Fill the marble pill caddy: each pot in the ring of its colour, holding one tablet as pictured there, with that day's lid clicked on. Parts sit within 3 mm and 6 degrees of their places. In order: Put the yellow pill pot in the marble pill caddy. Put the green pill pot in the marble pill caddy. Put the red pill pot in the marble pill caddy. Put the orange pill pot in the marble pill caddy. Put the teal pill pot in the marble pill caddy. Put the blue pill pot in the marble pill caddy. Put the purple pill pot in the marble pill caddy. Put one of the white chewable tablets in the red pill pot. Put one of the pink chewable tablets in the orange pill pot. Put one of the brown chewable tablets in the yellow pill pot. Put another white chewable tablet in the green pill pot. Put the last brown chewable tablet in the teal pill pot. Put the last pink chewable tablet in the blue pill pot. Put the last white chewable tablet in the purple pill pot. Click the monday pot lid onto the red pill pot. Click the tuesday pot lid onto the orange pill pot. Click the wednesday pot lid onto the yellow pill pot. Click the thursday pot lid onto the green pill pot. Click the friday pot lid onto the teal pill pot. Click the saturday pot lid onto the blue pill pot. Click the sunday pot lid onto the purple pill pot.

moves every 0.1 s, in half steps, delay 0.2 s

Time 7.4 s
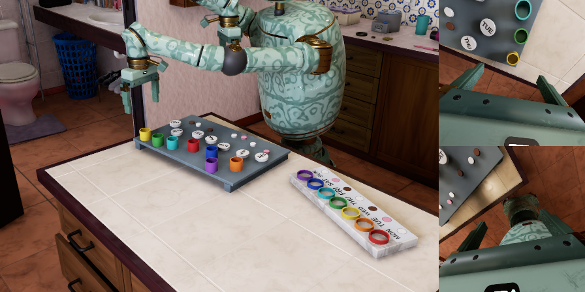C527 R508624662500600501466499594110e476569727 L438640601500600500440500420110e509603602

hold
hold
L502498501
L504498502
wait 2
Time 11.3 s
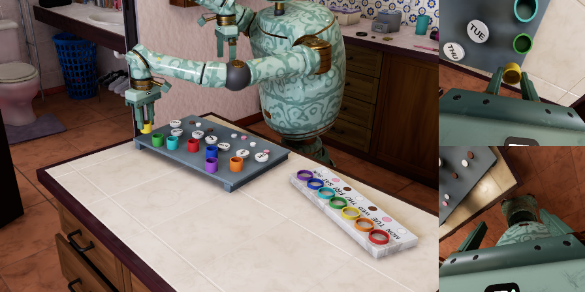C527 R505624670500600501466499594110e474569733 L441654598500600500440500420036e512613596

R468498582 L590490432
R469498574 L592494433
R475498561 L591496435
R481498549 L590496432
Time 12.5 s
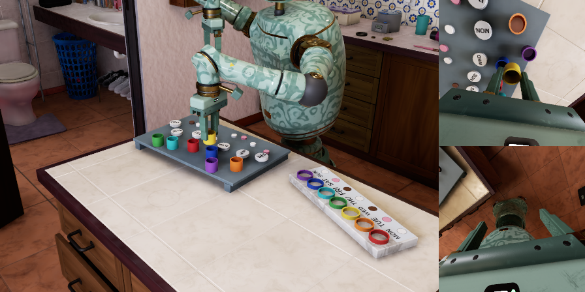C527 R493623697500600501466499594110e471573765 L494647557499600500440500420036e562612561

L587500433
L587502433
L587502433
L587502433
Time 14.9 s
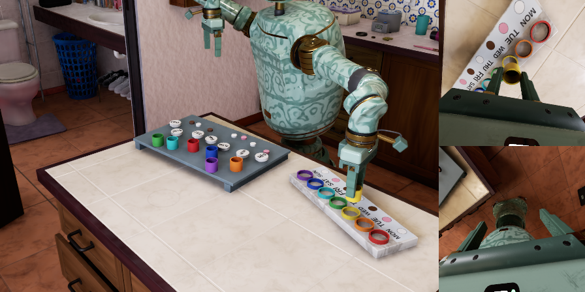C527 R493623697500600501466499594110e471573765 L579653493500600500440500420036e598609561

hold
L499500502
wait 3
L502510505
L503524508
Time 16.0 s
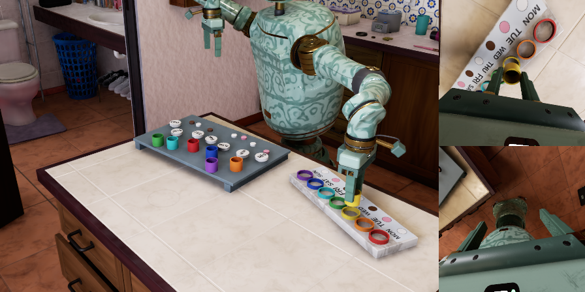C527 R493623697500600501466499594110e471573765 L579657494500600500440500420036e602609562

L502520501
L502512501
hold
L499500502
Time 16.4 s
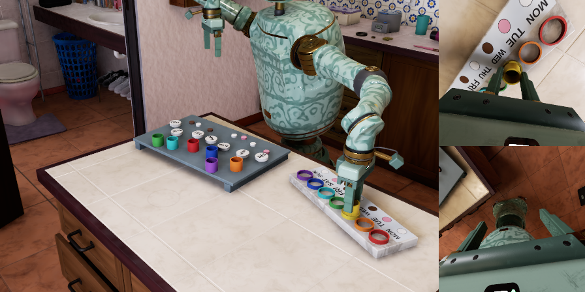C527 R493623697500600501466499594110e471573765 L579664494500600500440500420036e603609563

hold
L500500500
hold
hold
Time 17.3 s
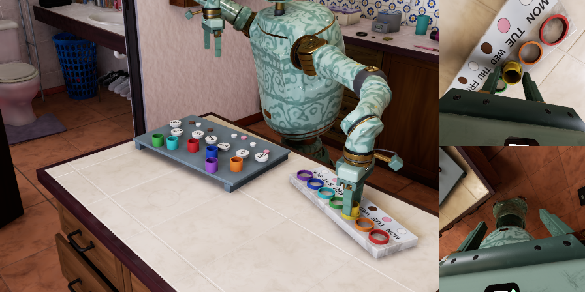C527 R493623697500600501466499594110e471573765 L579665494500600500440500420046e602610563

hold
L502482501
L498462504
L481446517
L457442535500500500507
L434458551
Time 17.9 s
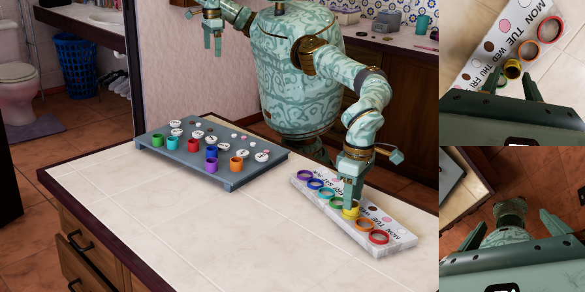C527 R493623697500600501466499594110e471573765 L579660494500600500441500420046e603609563

L419478563
L410490568
L409492570
L409494570
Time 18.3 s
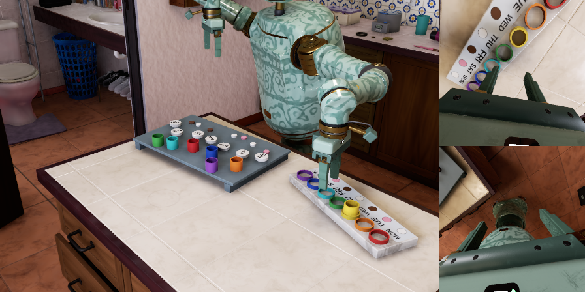C527 R493623697500600501466499594110e471573765 L564652505501600499440500420053e606607564

L408494572
L408494572
L409494570
L410496568
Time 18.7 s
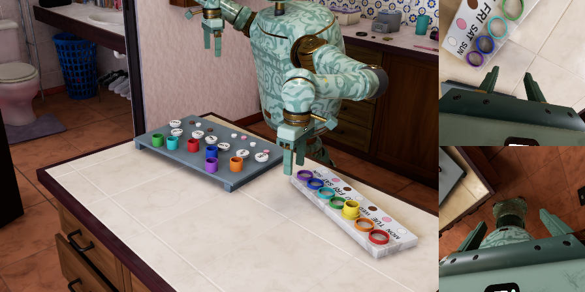C527 R493623697500600501466499594110e471573765 L544651520501600499440499420053e602608563

L410496568e444512487
L412498569502500501500e441506490
L412496569
L410500568
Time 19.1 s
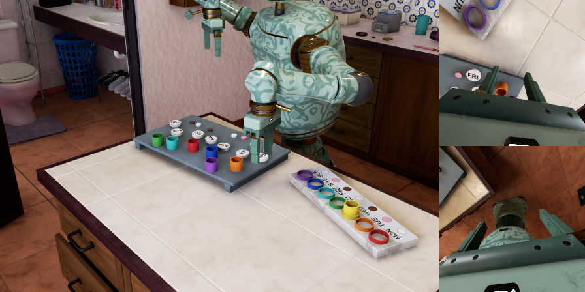C527 R493623697500600501466499594110e471573765 L527650532501600499440500420053e592612560

L410500568
L412502569
L412502569
L410504568
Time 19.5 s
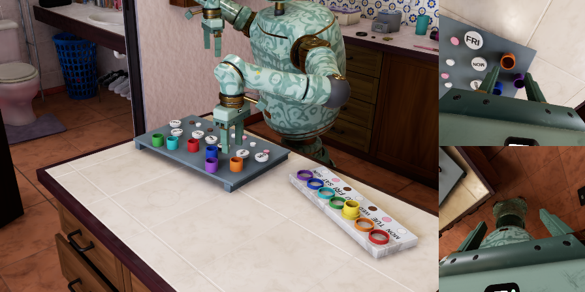C527 R493623697500600501466499594110e471573765 L508650546501600500440500420053e577613559

L410504568
L411504566
L413506567
L410506568
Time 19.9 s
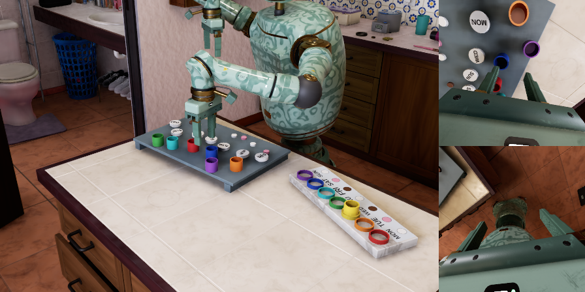C527 R493623697500600501466499594110e471573765 L486651563501600500440500420053e558614562

L411506566
L415506564
L420506562
L431504552
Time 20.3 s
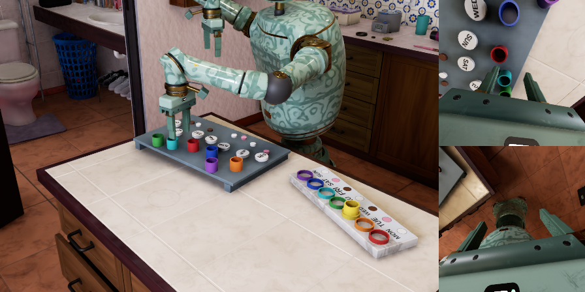C527 R493623697500600501466499594110e471573765 L467652577501600500440500420053e539614570

L445504540
L463502527
L476500517
L489500508
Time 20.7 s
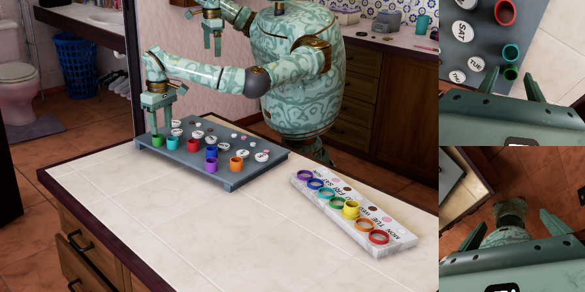C527 R493623697500600501466499594110e471573765 L453654587501600500440500420053e524614581

hold
hold
hold
hold
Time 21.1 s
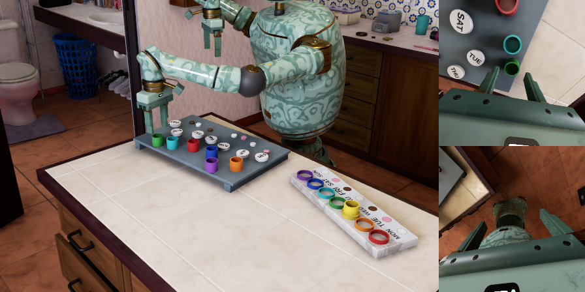C527 R493623697500600501466499594110e471573765 L451654589500600500440500420053e521614584

hold
L503498499
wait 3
L499510502
L499522502
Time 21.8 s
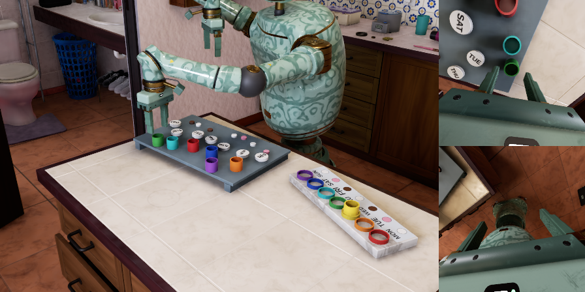C527 R493623697500600501466499594110e471573765 L451654588500600500440500420053e522614583

L499532502
L499534502
L501528503
L502516501
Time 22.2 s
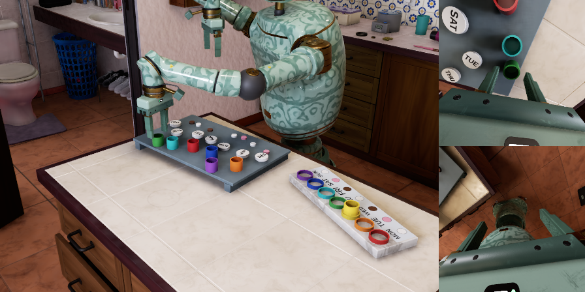C527 R493623697500600501466499594110e471573765 L451659589501600500440500420053e522616584

hold
L500500500
L500498500502500501481
hold
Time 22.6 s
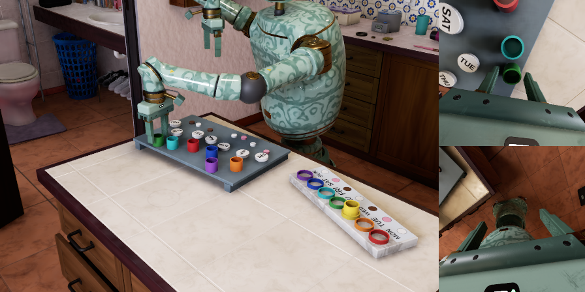C527 R493623697500600501466499594110e471573765 L451662589500600500440500420053e522619584

hold
hold
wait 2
L502482501
L504462500
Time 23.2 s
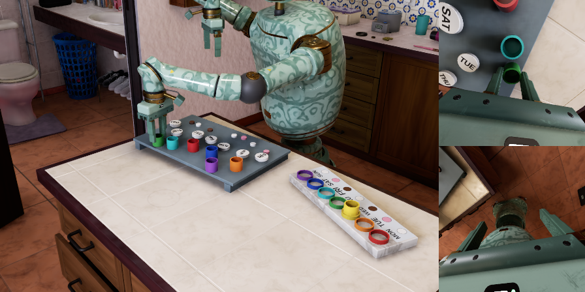C527 R493623697500600501466499594110e471573765 L450662589500600500440500420036e522619583

L519440489
L539432474
L565450456
L587476442
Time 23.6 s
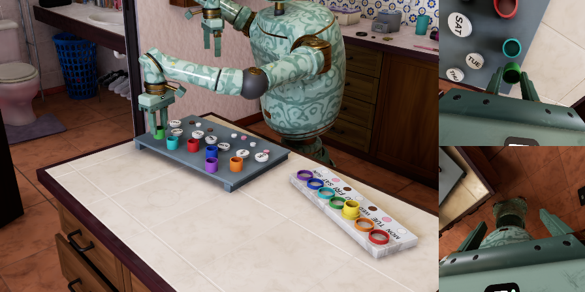C527 R493623697500600501466499594110e471573765 L453653587500600500440500420036e523615582

L597490435
L599494436
L597494435
L597494435499500497500
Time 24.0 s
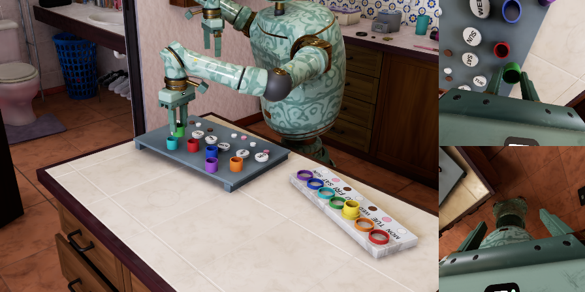C527 R493623696500600501466499594110e471573765 L471648575499600500441500420036e538612570

L597496435
L599498436
L599498436
L598500434
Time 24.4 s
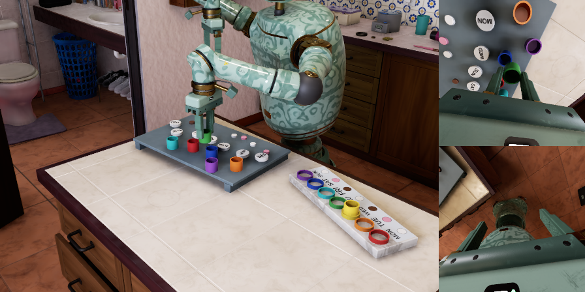C527 R493623697500600501466499594110e471573765 L488647563500600500440500420036e558612561

L595502435
L595502435
L596502437
L596504437
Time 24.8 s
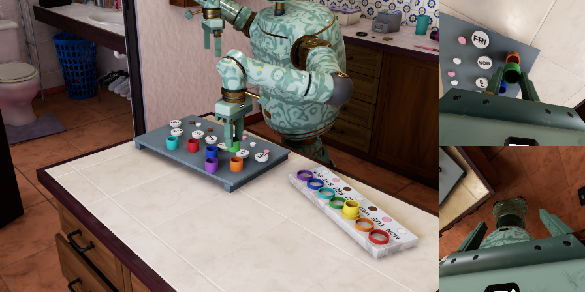C527 R493623697500600501466499594110e471573765 L511647548500600500440500420036e578612559

L594504436
L595506435
L595508435
L594508436
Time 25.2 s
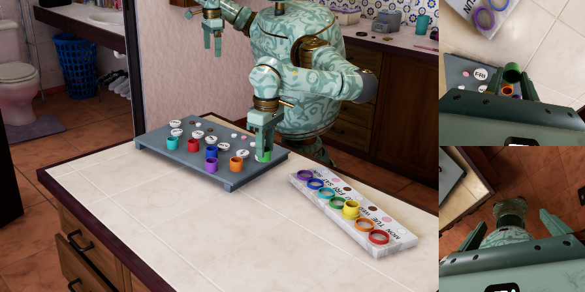C527 R493623697500600501466499594110e471573765 L532648534500600500440500420036e595610561

L594508436
L594510436
L592510437
L587508442
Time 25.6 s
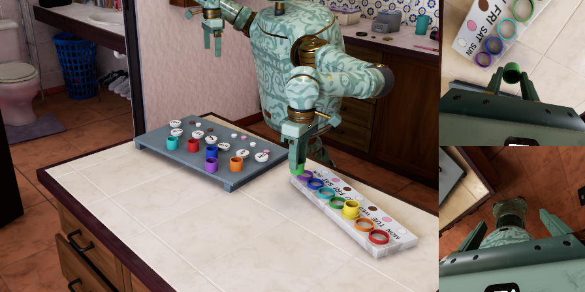C527 R493623697500600501466499594110e471573765 L550650522500600501440501420036e607608564

L572506450
L559506459
L540504472
L526502483
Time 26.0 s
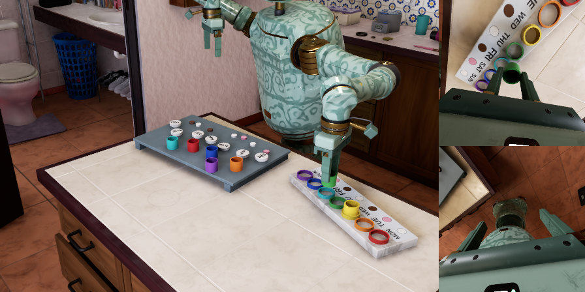C527 R493623697500600501466499594110e471573765 L570653509500600501441501420036e612607566

L512500493
L504498497498500499500
L500498500
hold
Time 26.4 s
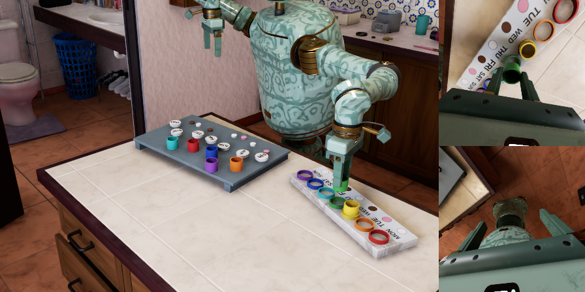C527 R493623697500600501466499594110e471573765 L574653505500600501441500420036e612607567

hold
hold
L500510500
L501522498
L501532498
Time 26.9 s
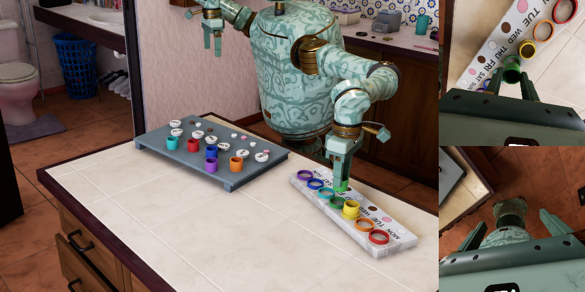C527 R493623697500600501466499594110e471573765 L574653505500600500440500420036e612607567

L500538500
L499534502
L502526501
L502518501
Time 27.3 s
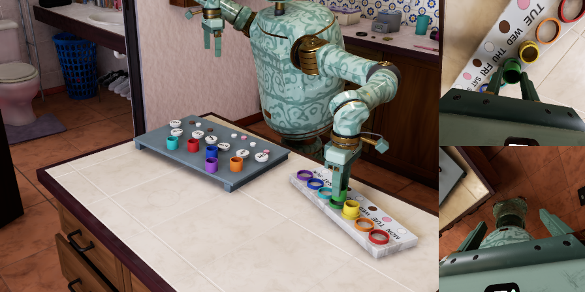C527 R493623697500600501466499594110e471573765 L574661505501600500440500420036e612607567

L502512501
hold
hold
hold
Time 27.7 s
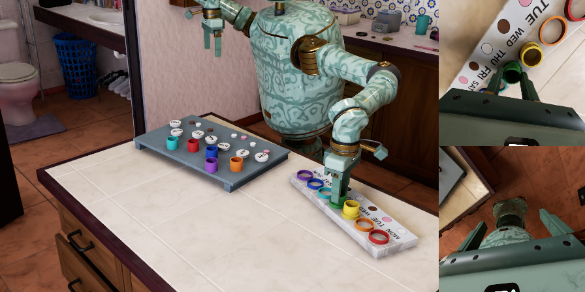C527 R493623697500600501466499594110e471573765 L574665505501600500440500420036e612607567

L500498500499500502510
hold
L500498500500500500500
hold
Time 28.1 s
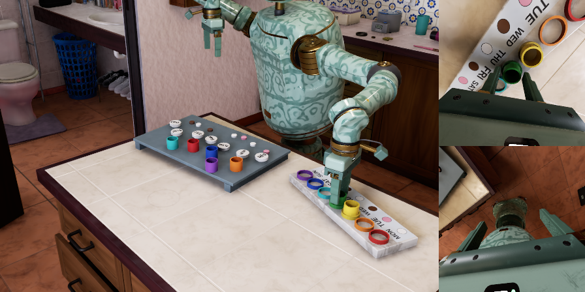C527 R493623697500600501466499594110e471573765 L574664505500600500441500420046e613607567

hold
hold
L502484501
L498466504
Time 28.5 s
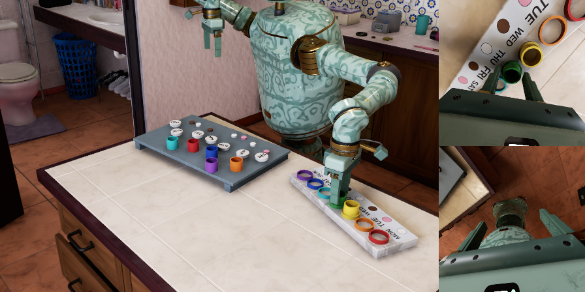C527 R493623697500600501466499594110e471573765 L574664505500600500440500420046e612607567

L480450519
L457444535500500500507
L436458551e496502498
L422476562e491506496
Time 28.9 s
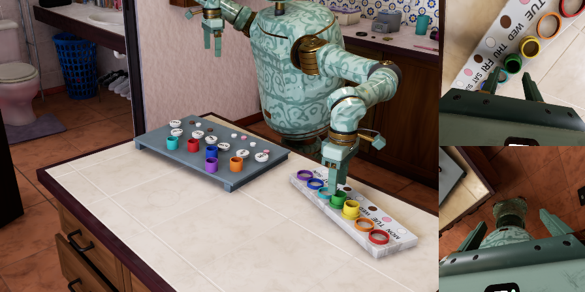C527 R493623696500600501466499594110e471573765 L573658506500600500441500420046e613607567

L415488568
L414492570
L411492571
L414492570
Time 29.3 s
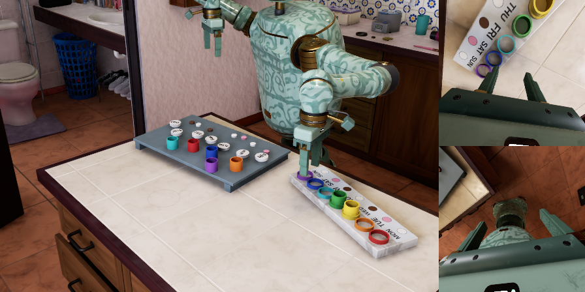C527 R493623697500600501466499594110e471573765 L555652520500600499441499420053e611607566

L414494570
L414496570
L414498570
L415498568502500501500
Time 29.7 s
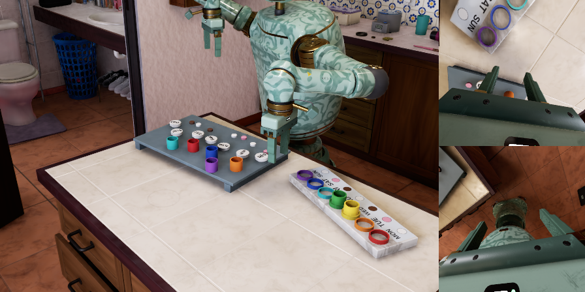C527 R493623697500600501466499594110e471573765 L536650535500600499441499420053e603608563

L415500568
L415502568
L415504568e420508495
L415506568
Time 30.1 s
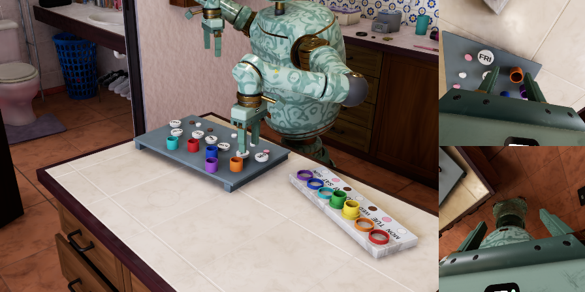C527 R493623697500600501466499594110e471573765 L517650549500600500441500420053e589612559

L415508568
L415510568
L418508565
L425506560
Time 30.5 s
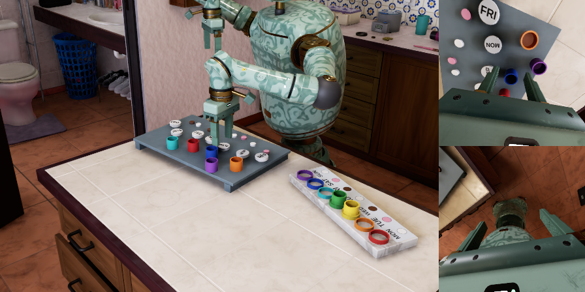C527 R493623697500600501466499594110e471573765 L498652564500600500441500420053e571614559

L436504551
L450506540
L465504528
L478500518
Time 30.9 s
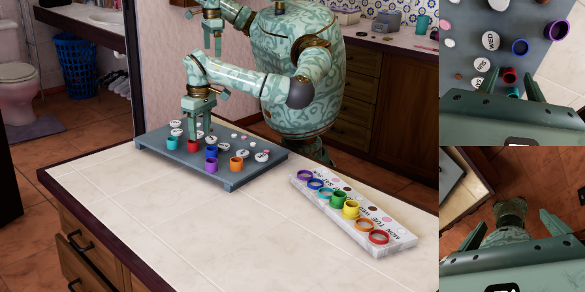C527 R493623697500600501466499594110e471573765 L483653575501600500441500420053e553615563

L491498509
hold
hold
hold
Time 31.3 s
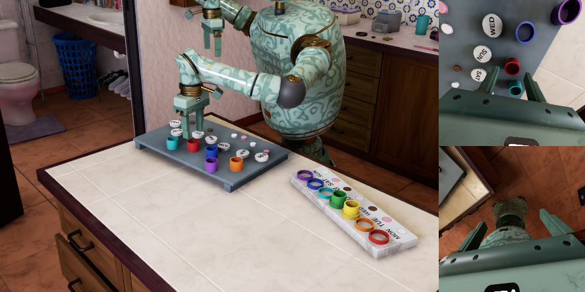C527 R493623697500600501466499594110e471573765 L479654579500600500441500420053e548616565

L500512500
L498524499
L498532499
L500534500
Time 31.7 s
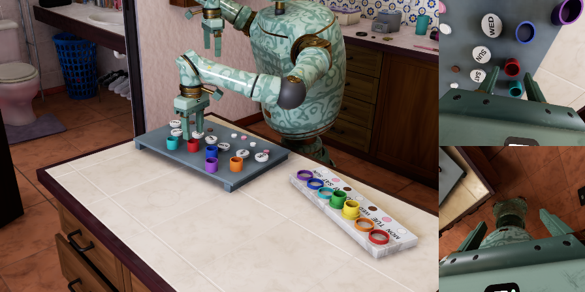C527 R493623697500600501466499594110e471573765 L479656579500600499441500420053e548616565

L502526501
L502516501
L502508501
hold
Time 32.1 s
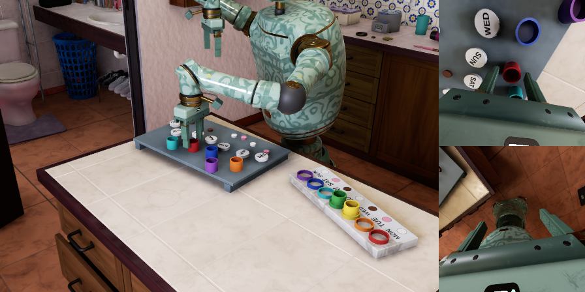C527 R493623697500600501466499594110e471573765 L478662578500600500440500420053e548620566

hold
L500498500500500500481
hold
hold
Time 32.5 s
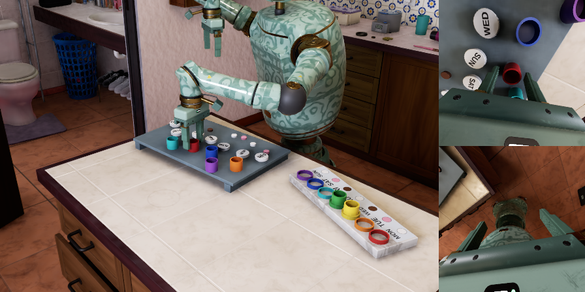C527 R493623697500600501466499594110e471573765 L478663579500600500441500420050e549621566

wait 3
L502482501
L504462497
L516440485
L534430470
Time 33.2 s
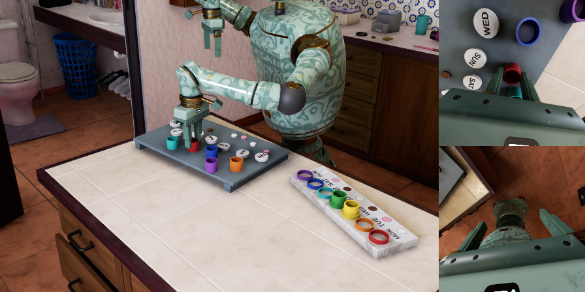C527 R493623697500600501466499594110e471573765 L478661578500600500440500420036e548620566

L557448450
L575474431
L583488422
L584492420
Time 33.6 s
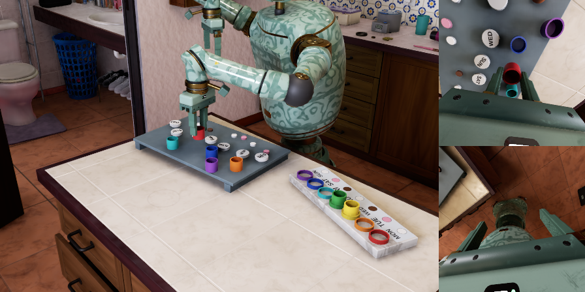C527 R493623697500600501466499594110e471573765 L485649572500600500440499420036e555613563

L583494422
L583496422
L583496422
L586496421
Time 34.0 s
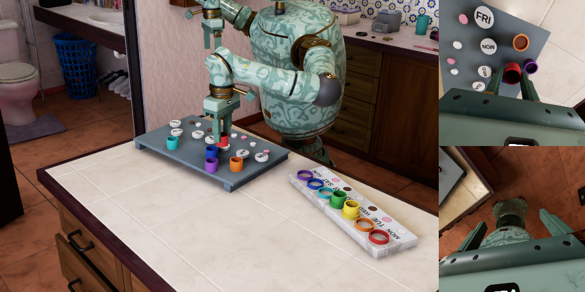C527 R493623697500600501466499594110e471573765 L503648556500600500440500420036e573612559

L586500421
L583502422
L583504422
L583504422
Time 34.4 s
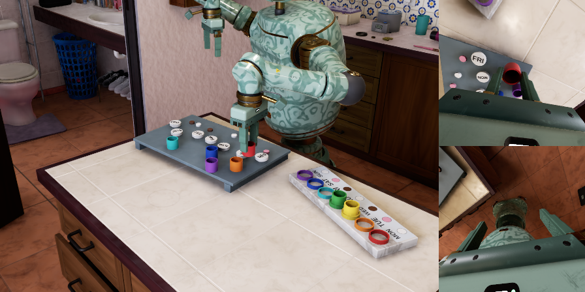C527 R493623697500600501466499594110e471573765 L519647541500600500440500420036e588611559

L584506420
L582508421
L583510422
L583512422
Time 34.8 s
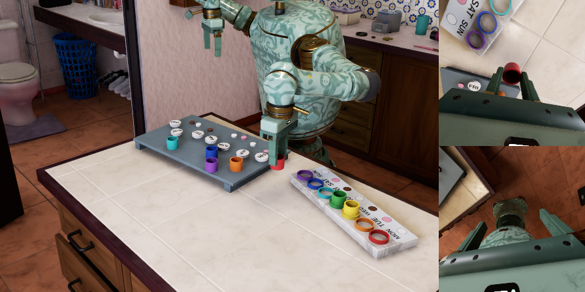C527 R493623697500600501466499594110e471573765 L539649522500600501440500420036e598609561

L581512423
L574510429
L562508439
L550506451
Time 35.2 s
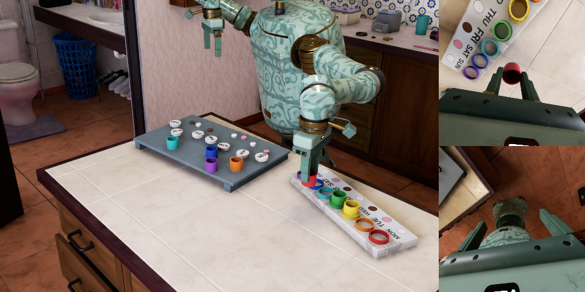C527 R493623697500600501466499594110e471573765 L557651506500600501440500420036e600609562

L534504465
L522502477
L510502489
hold
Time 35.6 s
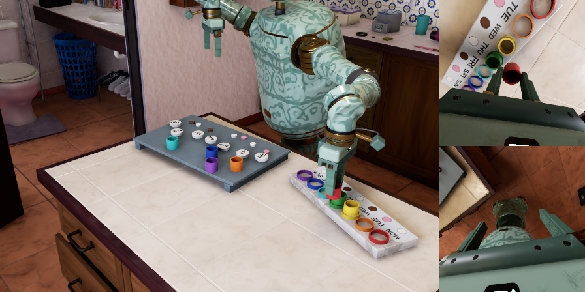C527 R493623697500600501466499594110e471573765 L569653495499600501441501420036e596610561

L499498502498500499500
hold
L500498500
hold
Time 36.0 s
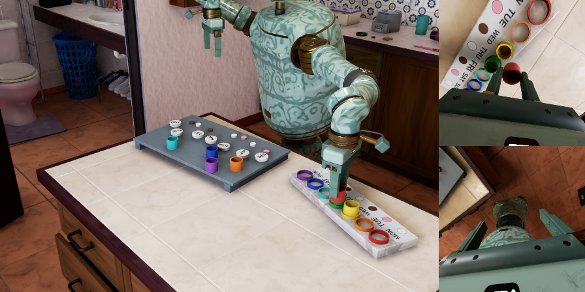C527 R493623697500600501466499594110e471573765 L570653494500600500440500420036e595610561

hold
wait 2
L499500502
hold
hold
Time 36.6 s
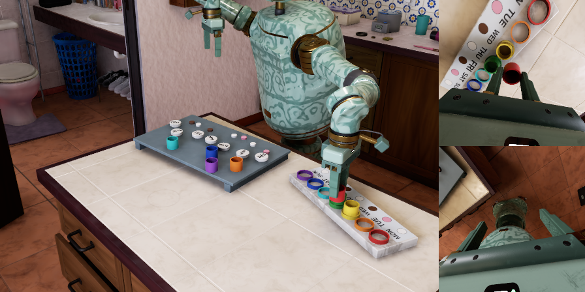C527 R493623697500600501466499594110e471573765 L570653494500600500440500420036e595610561

hold
B499502500
B497509500
B493518500
B490527500
